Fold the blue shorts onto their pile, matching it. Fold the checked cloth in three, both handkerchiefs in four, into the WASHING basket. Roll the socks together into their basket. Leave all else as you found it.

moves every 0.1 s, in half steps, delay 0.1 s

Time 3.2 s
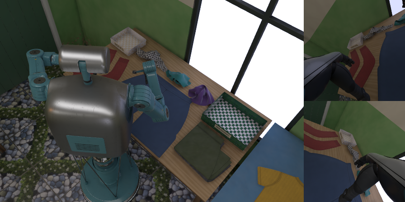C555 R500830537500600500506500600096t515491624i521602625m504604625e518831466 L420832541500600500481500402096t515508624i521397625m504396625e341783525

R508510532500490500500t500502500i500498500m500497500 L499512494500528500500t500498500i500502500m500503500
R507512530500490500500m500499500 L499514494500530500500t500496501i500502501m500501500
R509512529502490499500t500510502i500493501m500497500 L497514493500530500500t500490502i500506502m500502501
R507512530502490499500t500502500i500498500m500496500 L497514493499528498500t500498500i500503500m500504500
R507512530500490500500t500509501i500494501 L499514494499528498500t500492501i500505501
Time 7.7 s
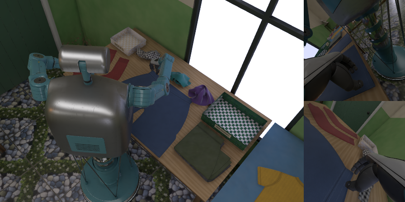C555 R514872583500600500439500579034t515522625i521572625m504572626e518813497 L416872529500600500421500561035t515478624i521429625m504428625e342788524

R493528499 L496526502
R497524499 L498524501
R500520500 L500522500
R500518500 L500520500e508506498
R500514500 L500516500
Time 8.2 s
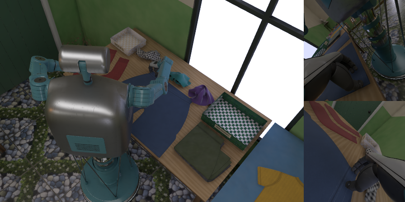C555 R513879583500600500439500579034t515522625i521572625m504572626e516812499 L415879529500600500421500561035t515478624i521429625m504428625e344793523

R500510500 L500510500
R500508500 L500506500
R500506500 Li500499500
hold
Rm499501500 Lm500500501
Lt500501500
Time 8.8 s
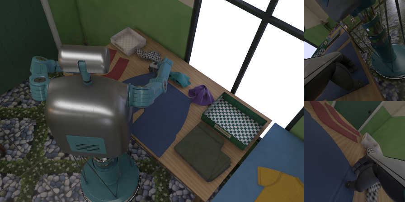C555 R513880583500600500439500579035t515522625i521571625m504572625e515811500 L415880529500600500421500561035t515478624i521429625m504429625e345793522

Rt499500499
Rt500502499i500498500m500499500 Lt500498500i500501501m500502501
R502504499503500501500t500506499 L498504501499500498500t500493499i500503500m500502500
R502504499506500504500t501513498i500493499m501496499 Lt501485497i500508499m500505499
Rt502524494i500487497m501493498 L498504501499500498500t502475493i500515496m500509497
Rt502530490i499482494m500490497 L498504501i500514496
Rt501521493i499487496 Lt501490497i500508498
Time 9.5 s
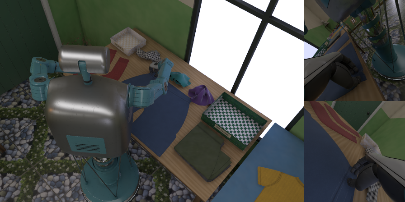C555 R513881583498600503439497579005t517542620i521559622m505565623e515812499 L416881529502600499421502561004t517457620i521441623m504437623e344794522

Rt500505499i500496499m500496499 Lt500501501i500501500m500502500
Rt500499501i500498500m500500501 Lt500504502i500500501m500500501
Rt500495503i500500501m500502502 Lt499506502i500498501m500499501
Rt499489504i500504502m500502502 Lt499509503i500497502m500498502
Rt499486504i501506503m500503502 Lt499510503i500495502m500498502
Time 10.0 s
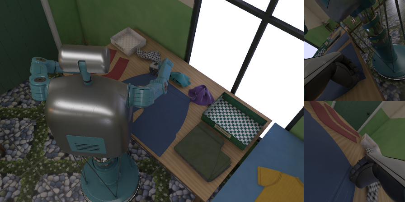C555 R513881583498600503439497579003t516542621i520558623m504562624e515812499 L415881529502600499421502561008t516461621i521440624m504438624e344794522

R499500498t499489503i501504502m500501501 Lt499507502i500497501m500500501
Rt499491502i501503501m500500501 Lt500500501i500499500
Rt499493502i500502501 Lt501494499i500503500
Lt501492498i500503499m500501499
Rt500500501i500499500 Lt501488496i500507498m500503499
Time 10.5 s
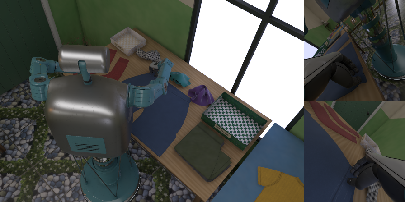C555 R513880583498600503439496579016t515532624i521563626m504563625e515812498 L415880529502600499421502561010t516464623i521440625m504437625e344794522

R502504499t501508498i500494498m500497499 L500502500t501489497i500507498m500504499
Rt501514496i500490497m500495498 Lt501491497
Rt501511497i499492498
Rt500505498i500497499m500498499 Lt500496499
Rt499500500 Lt500499500i500503499
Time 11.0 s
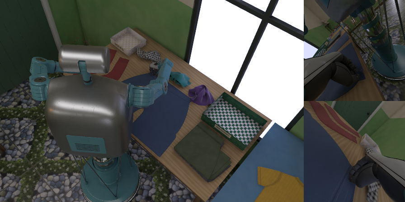C555 R513881583498600503439497579001t516542622i521556623m504559624e515812499 L415881529502600499421502561002t516458622i521442624m504440624e344794522

Rt500503499i500498499m500499500 Lt500495498i499505498m500502499
Rt500504499i500497499m500498500
Rt501511496i499493498m500496499 Lt501487495i499510497m500505499
Rt502517493i499489496m500494498 Lt502482492i499514495m500506498
Rt503524488i499484493m500492497 Lt504474486i499520491m500509496
Rt503519490m500493497 Lt504472485i499521490m500509496
Rt504522487i499482491m501492497 Lt505471484i501522490m501509496
Rt505524487i498481491
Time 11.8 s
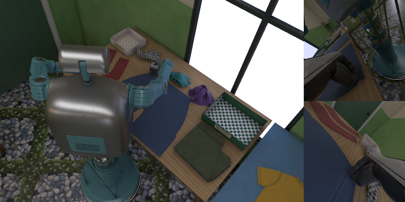C555 R513881583498600503439497579000t515548620i522553623m504554623e515812499 L415880529502600499421502561000t516457622i521442624m504444623e344794522

Rt505524486m501492497 Lt504470483i498523489m501509496
Ri499479490 Li501524489
Rt506525485m500492496
Ri499478489 Lt504470483m500509496
Rt506525486
Rt501494505i500499502m499500503 Li499524488m500509496
